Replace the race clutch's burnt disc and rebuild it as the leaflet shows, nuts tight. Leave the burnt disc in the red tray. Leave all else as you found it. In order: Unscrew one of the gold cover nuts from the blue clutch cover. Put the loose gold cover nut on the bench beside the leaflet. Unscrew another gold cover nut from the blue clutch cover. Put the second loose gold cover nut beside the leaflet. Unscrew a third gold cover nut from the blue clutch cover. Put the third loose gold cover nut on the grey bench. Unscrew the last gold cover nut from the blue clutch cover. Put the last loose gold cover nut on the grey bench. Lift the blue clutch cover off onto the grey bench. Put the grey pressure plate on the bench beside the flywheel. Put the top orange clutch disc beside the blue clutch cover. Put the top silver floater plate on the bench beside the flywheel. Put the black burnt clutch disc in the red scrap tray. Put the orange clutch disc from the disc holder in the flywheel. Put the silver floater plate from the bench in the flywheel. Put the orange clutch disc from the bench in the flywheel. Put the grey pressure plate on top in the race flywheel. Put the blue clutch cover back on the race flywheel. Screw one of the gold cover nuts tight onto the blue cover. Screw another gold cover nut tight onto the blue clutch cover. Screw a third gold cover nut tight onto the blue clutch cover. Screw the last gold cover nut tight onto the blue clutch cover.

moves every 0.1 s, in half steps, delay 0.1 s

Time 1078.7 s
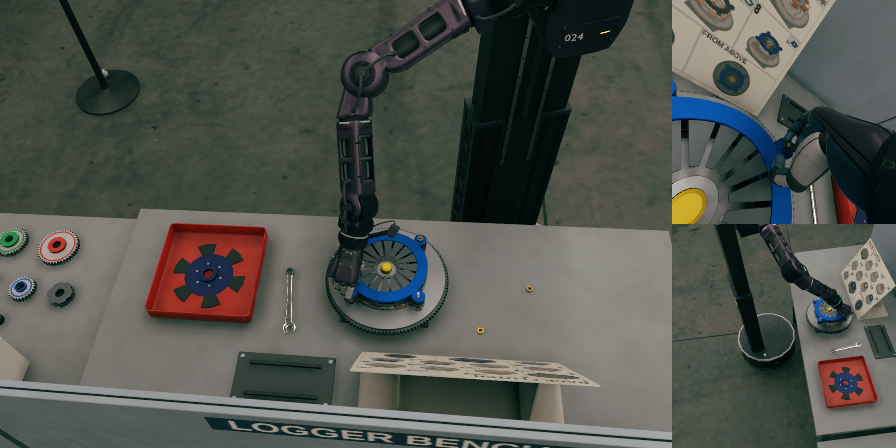C555 R483806421500600500464500407010t515525590i515557592m505536562r492534555l482533550e498715490

R525498463i499498500
R548498486i500499500
R548498518
R524498534t506502499
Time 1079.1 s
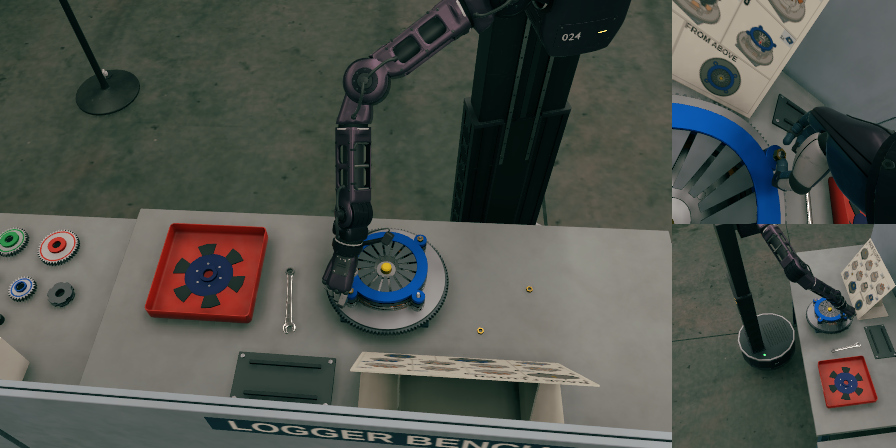C555 R486806418500600500464500407010t511523591i515554591m505536562r492534555l482533550e499716489

R479498536
R458500514t501500500
R456502485
R480500469
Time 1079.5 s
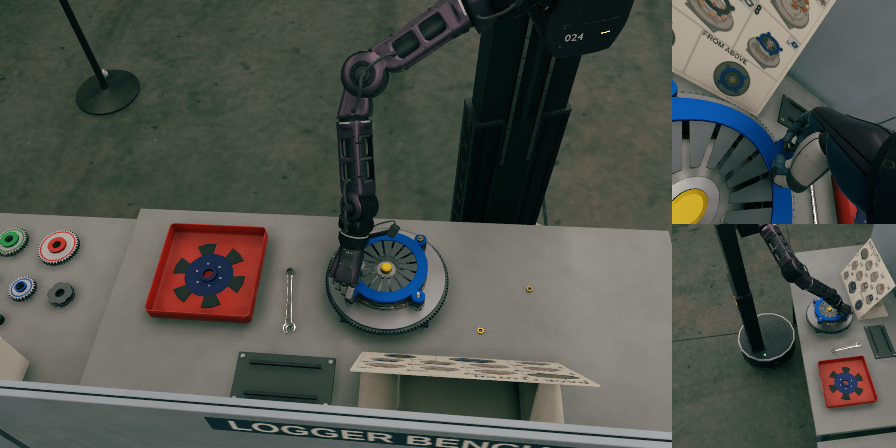C555 R483806421500600500464500407009t515524590i515556592m505536562r492534555l482533550e499715489

R523496466
R545498489
R549498518
R523498532
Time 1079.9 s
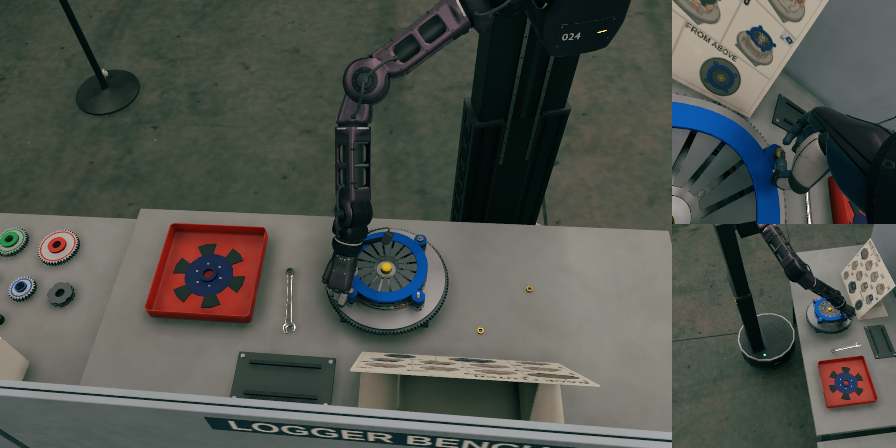C555 R485806418500600500464500407010t513523591i515554591m505536562r492534555l482533550e499716489

R479498536
R458500514
R456502486
R480500469
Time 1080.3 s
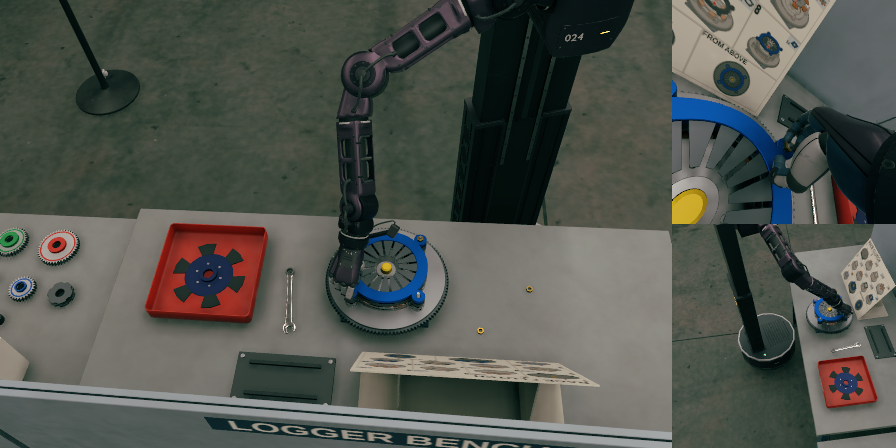C555 R483806421500600500464500407010t515524590i515556592m505536562r492534555l482533550e498715489

R523498464
R546498487
R549498518e491498522
R523498532
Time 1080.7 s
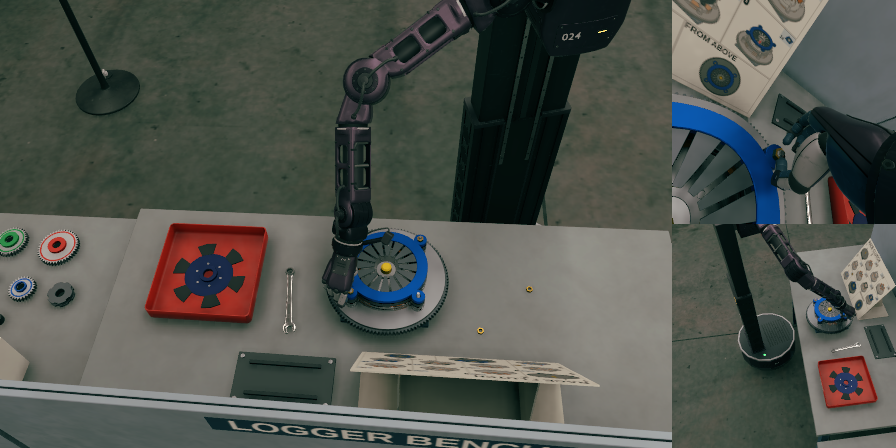C555 R484806418500600500464500407010t511523591i515554591m505536562r492534555l482533550e500716487

R479498536
R459500516
R453502488
R478500470
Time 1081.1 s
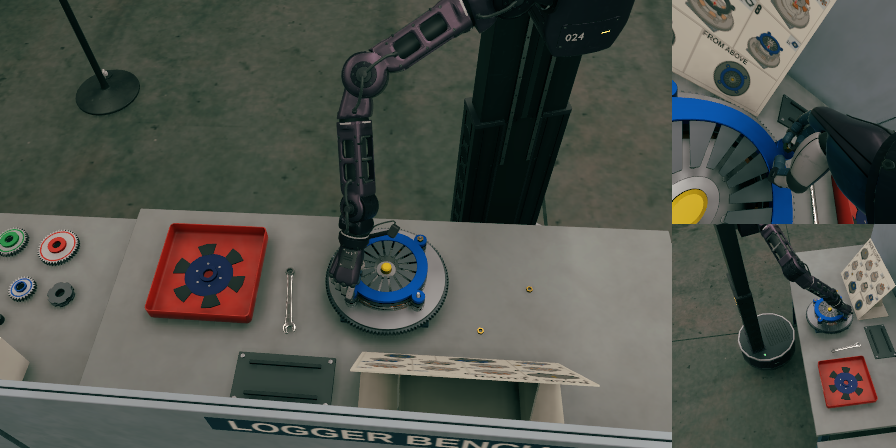C555 R485805421500600500465500406010t515524590i515557592m505536562r492534555l482533550e498714490

R523498464
R542496476
R537496484
R525498486
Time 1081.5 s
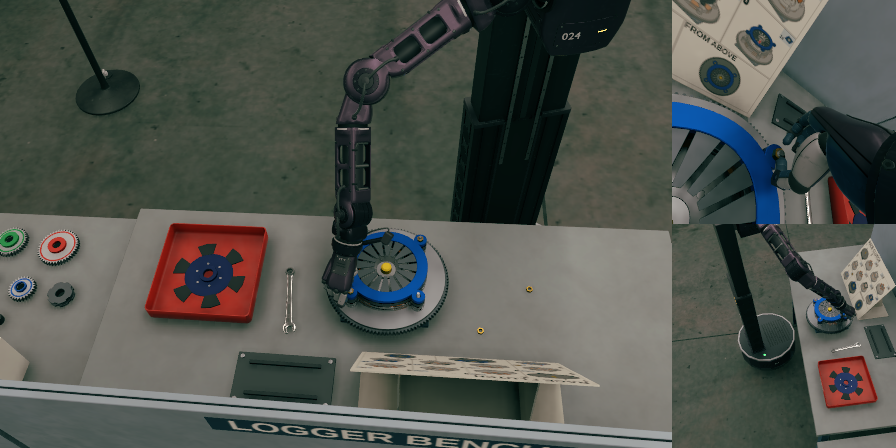C555 R484805417500600500464500407011t511522591i515554591m505536562r492534555l482533550e500715486

Rt504503499
Rt501501499
hold
Rt499500500
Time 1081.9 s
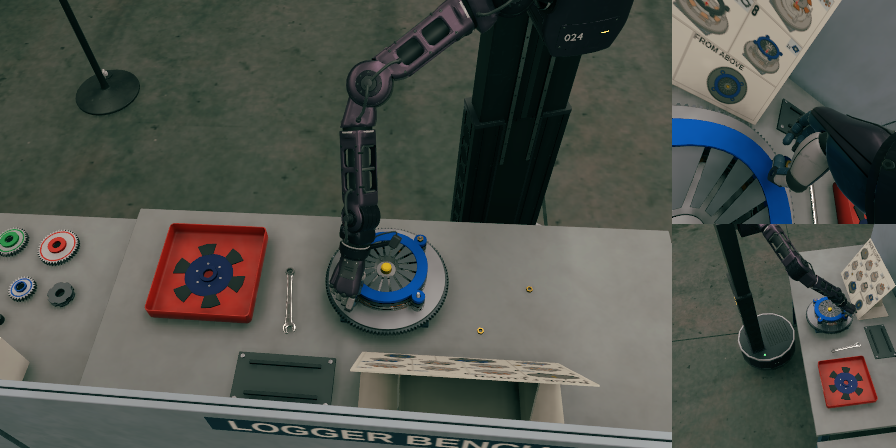C555 R487806415500600500464500407008t516525590i515554591m505536562r492534555l482533550e500715485

R502498506
R502498506
hold
hold
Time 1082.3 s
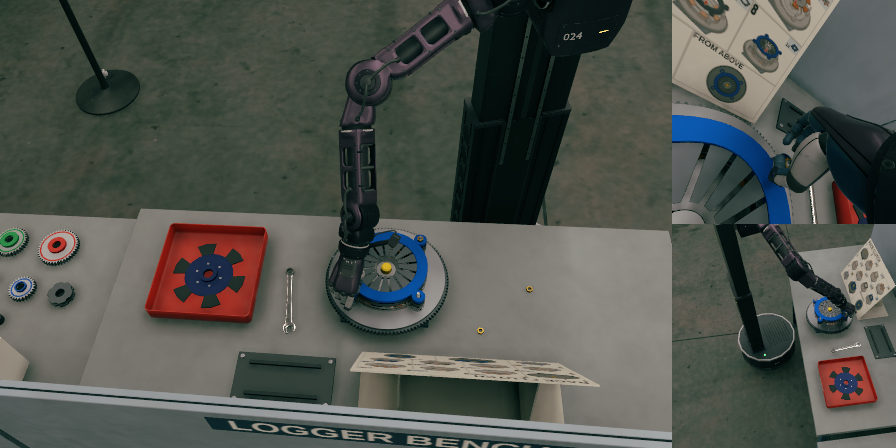C555 R486805416500600500464500407008t515525590i515554591m505536562r492534555l482533550e500715486

hold
R512500525
R514498544
R492498548
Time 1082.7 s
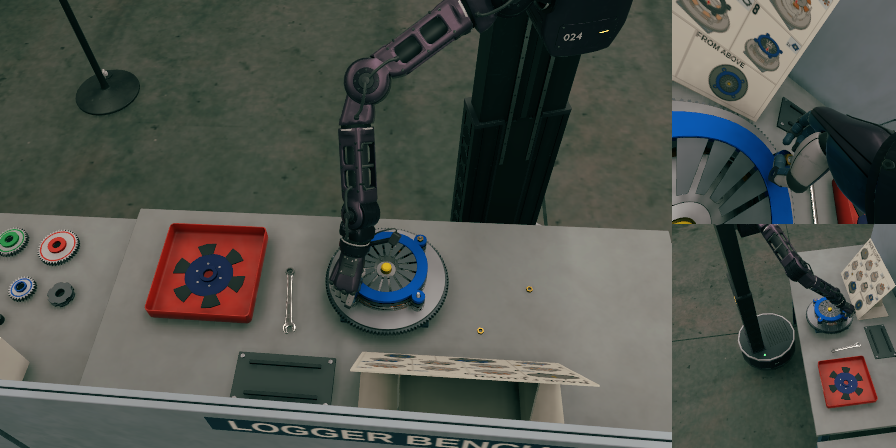C555 R487806419500600500464500407008t515525590i515554591m505536562r492534555l482533550e499715489

R464498530
R453502501
R453500477
R476498470i498502501
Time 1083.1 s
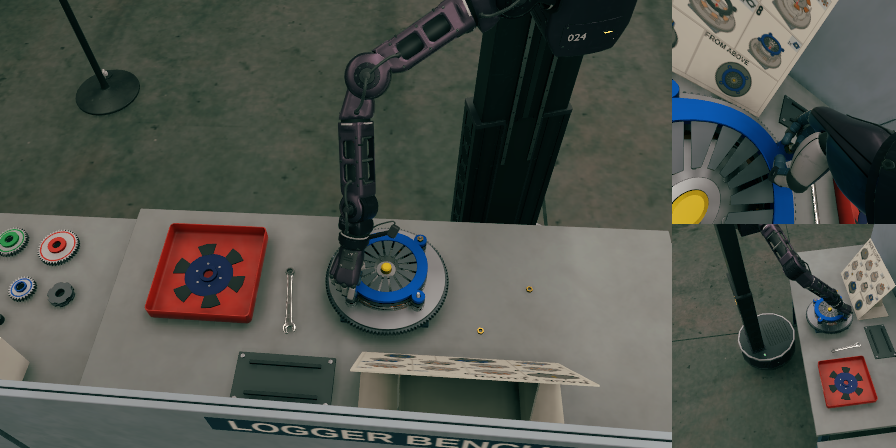C555 R486806420501600500466500406007t515525590i516551590m505536562r492534555l482533550e498714489

R513498478i498502501
R542498503
R540498527
R507498536
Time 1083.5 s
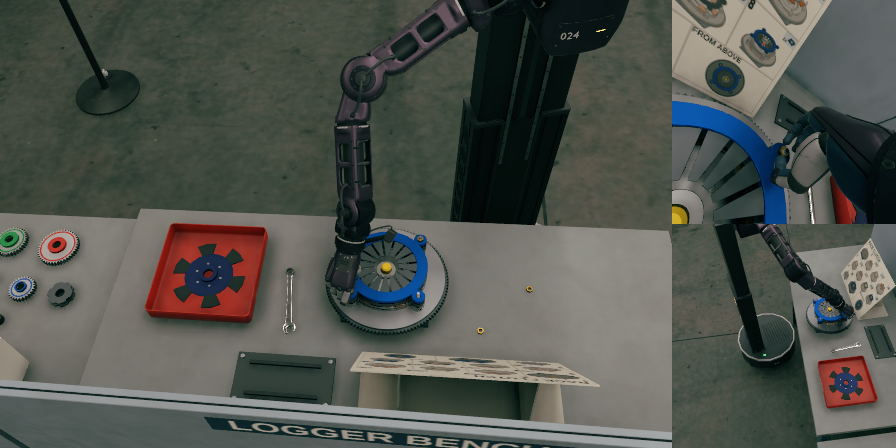C555 R486806419500600500464500407009t514524590i514556592m505536562r492534555l482533550e499714487

R468500529i500499500
R454504502i501495498
R464502479i501493498
R506500464i500495499
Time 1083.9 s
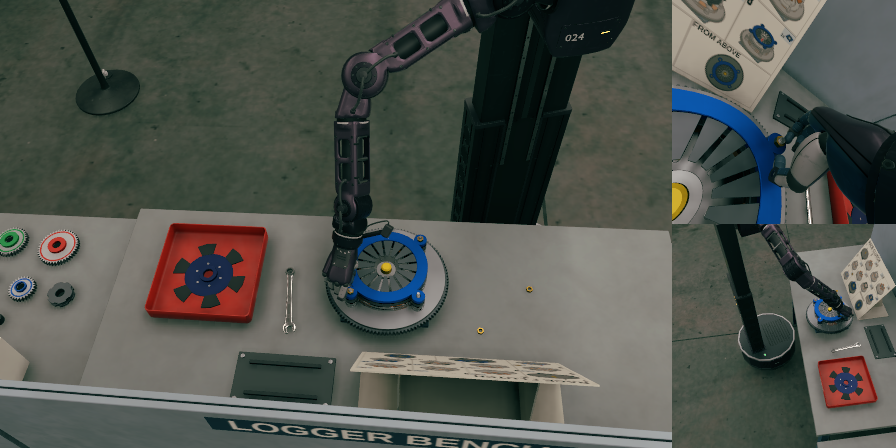C555 R482806421500600500464500407009t515524590i515555591m505536562r492534555l482533550e498713490

R536496470
R533496496i500501500
R513498517
R497498520t503502499
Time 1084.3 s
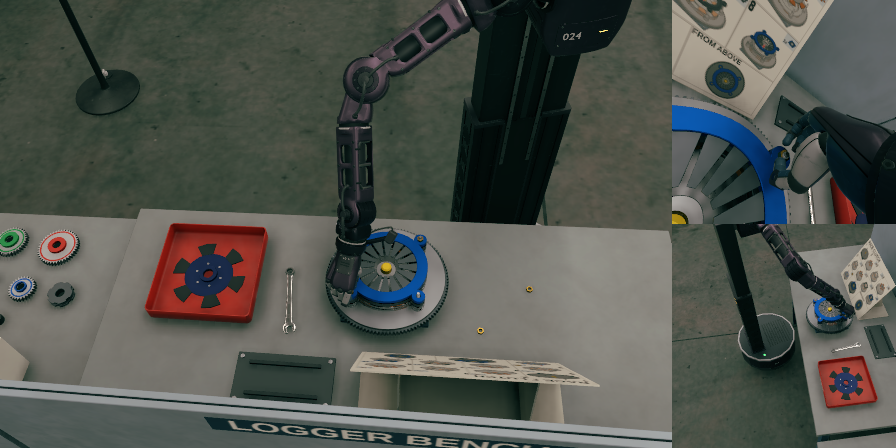C555 R485805419500600500464500407009t514524591i515554591m505536562r492534555l482533550e499714487

Rt501501500
hold
R503500501
hold
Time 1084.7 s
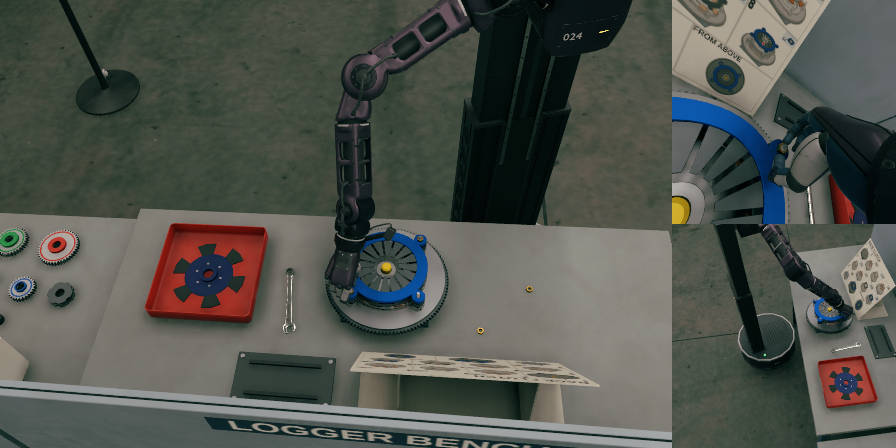C555 R484805420500600500464500407008t515525591i515554591m505536562r492534555l482533550e498714488

hold
R518500508
R527500515
R506498521
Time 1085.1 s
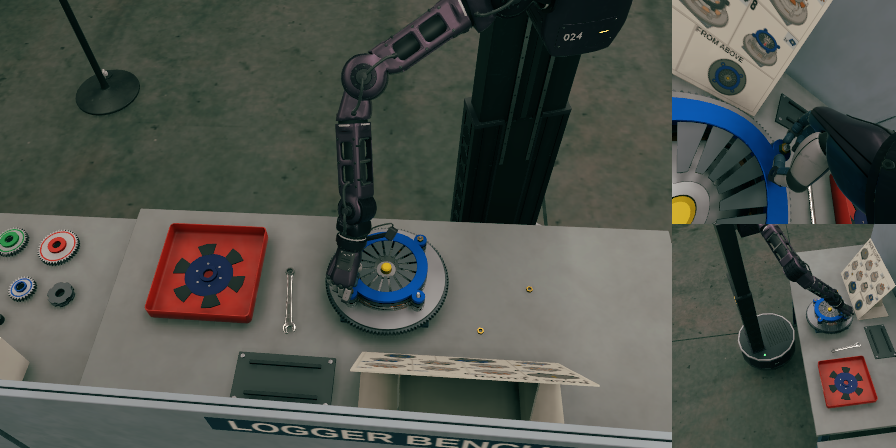C555 R486805420500600500464500407010t515525591i514558592m505536562r492534555l482533550e498714490

R474500523i500497500
R460502502i500494499
R470502477i500492499
R505500462t499500500i500495499
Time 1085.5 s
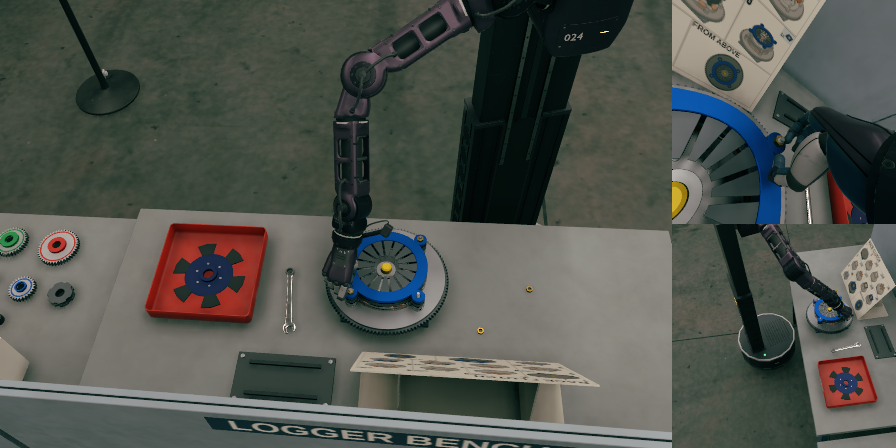C555 R481806421500600500464500407008t515525591i515554591m505536562r492534555l482533550e499713487

R537498469e509504479
R546498504i500501500
R537498531t504502500
R497498542i500502500
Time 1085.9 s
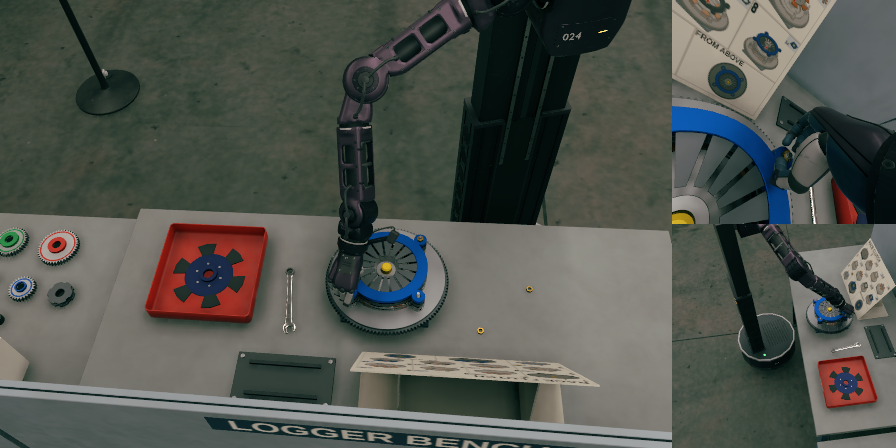C555 R487806420500600500464500407008t514524591i515553591m505536562r492534555l482533550e498713488

R466498530t501500500
R453502501
R453500477i499500501
R475496469i498503502
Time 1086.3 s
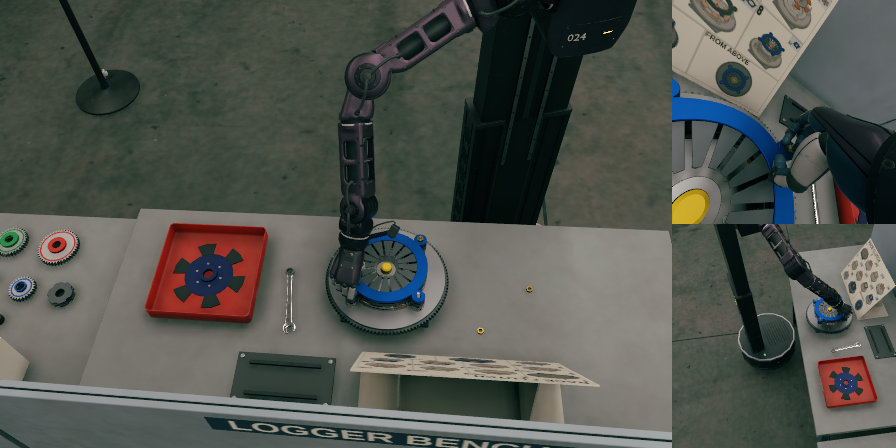C555 R486806420501600500466500406007t515524590i517551590m505536562r492534555l482533550e498713488

R511498479i498503502
R540500504i499501500
R538498528
R505498536t502501500
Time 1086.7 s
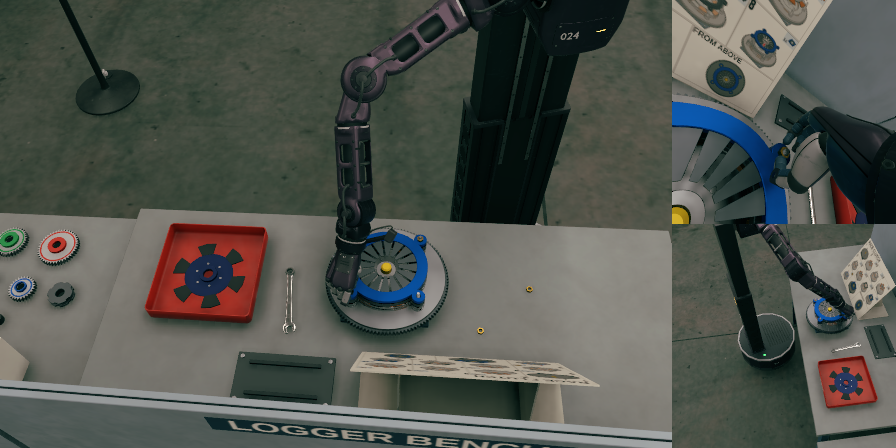C555 R486806419500600500464500407010t514524591i514558593m505536562r492534555l482533550e499713486

R473500531i501494498
R460502507i502488497
R469502480i502487496
R507498463i502489496
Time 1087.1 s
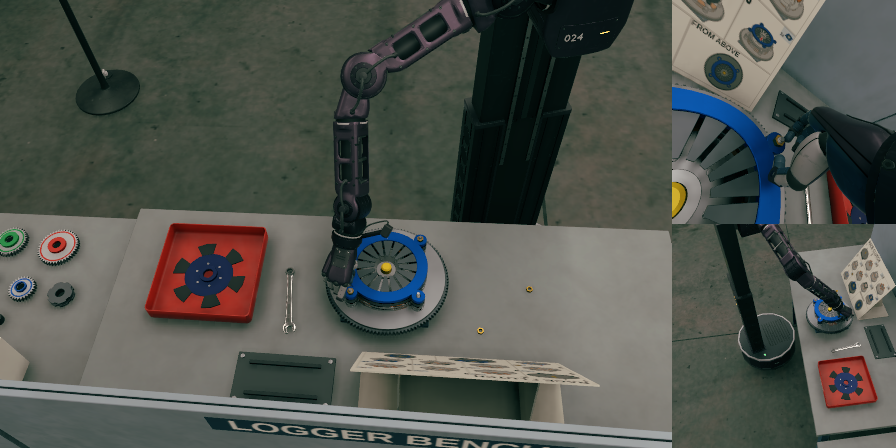C555 R481806421500600500464500407008t515525591i515554592m505536562r492534555l482533550e499713486

R539496468i500497498
R551498500i500502501
R539498524t505507497i499504502
R508498533t510504497
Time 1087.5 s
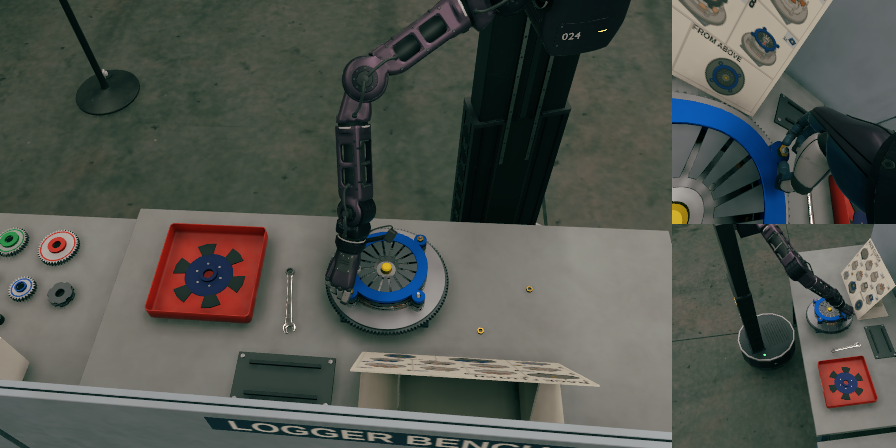C555 R485806420499600500464500407007t506526591i515554591m505536562r492534555l482533550e498713488

R485498529t510501498
R471500507t505500499i500499500
R473502478t501503499i501493497m500500499r500500499l500500499
R503500463t500507498i502490496m500500497r500500497l500500498
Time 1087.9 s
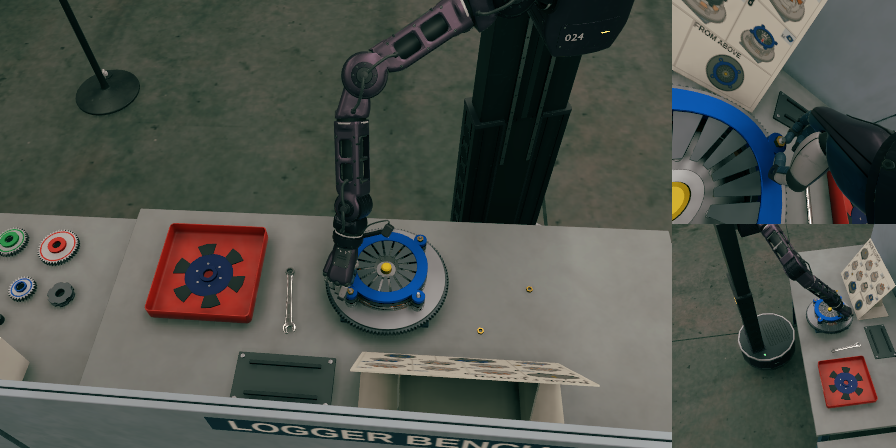C555 R482806421500600500464500407007t516526589i514556592m505536562r492534555l482533550e498712488

R535498468t499498501i500499500m500500501r500500501l501500500
R549498501500500500500t500498501r500500501l500500501
R542500527m500500502l500500501
R500498539t502500500
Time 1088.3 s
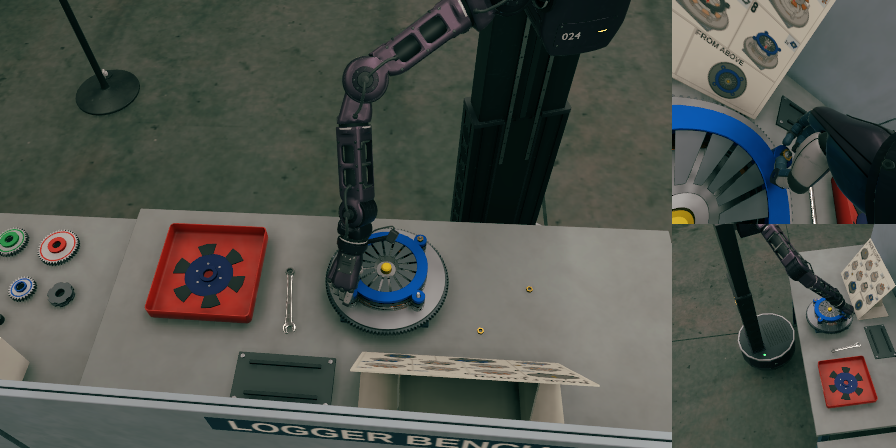C555 R487806420500600500464500407009t514524590i515554591m506536563r492534555l482533550e498713488

R466498530
R453500501
R453500477
R475496469
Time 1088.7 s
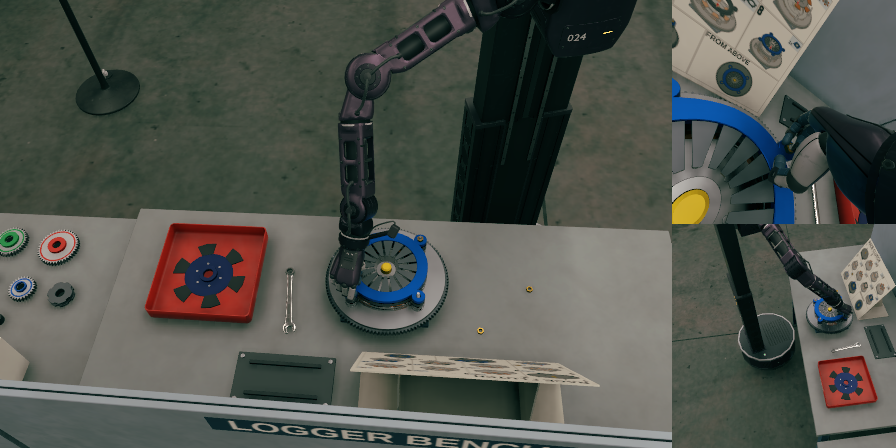C555 R485806419500600500465500406008t515524590i516553591m506536562r492534555l482533550e499713486

R511498477i498502501
R525498497i500501501
R516498513t501502499
R504498516
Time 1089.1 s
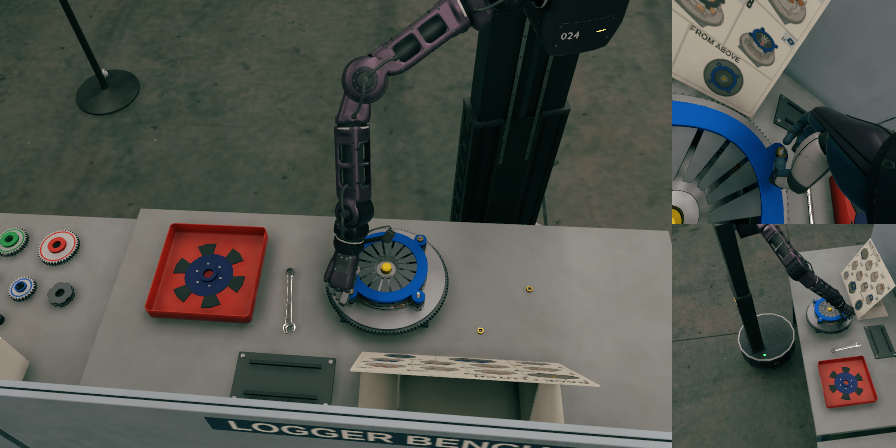C555 R484806419500600500464500407009t514524591i515555592m506536562r492534555l482533550e499713486

hold
hold
hold
hold
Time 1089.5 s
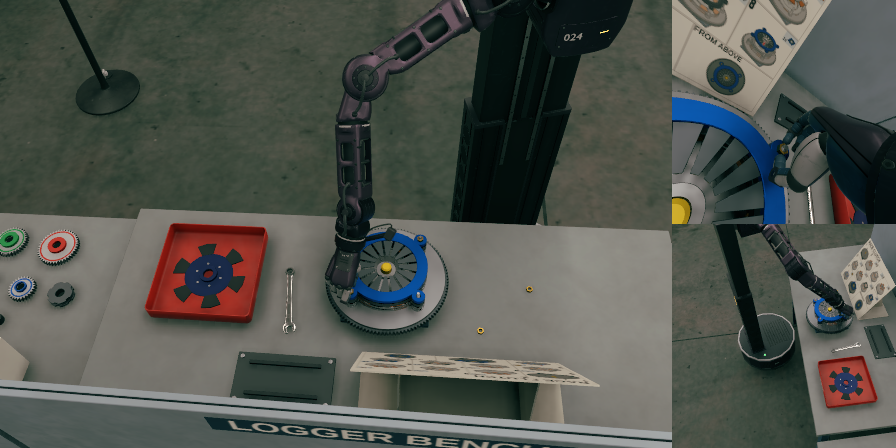C555 R484806420500600500464500407009t514525590i515555592m506536562r492534555l482533550e498712487

Ri499499499
R504500499
hold
R504500499t500499500
hold
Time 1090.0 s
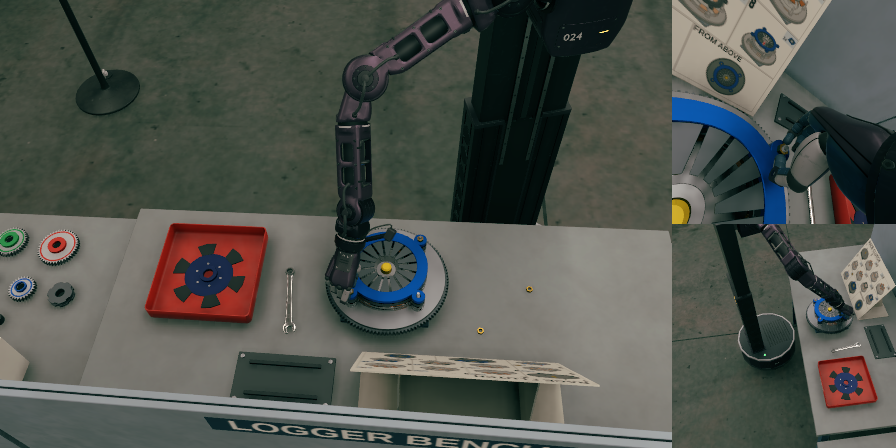C555 R484806419500600500464500407008t514524590i515554591m506536562r492534555l482533550e499713486

hold
Ri500500501
R503498501
R503494501
R503490501
R503484501e495482498
R503476501
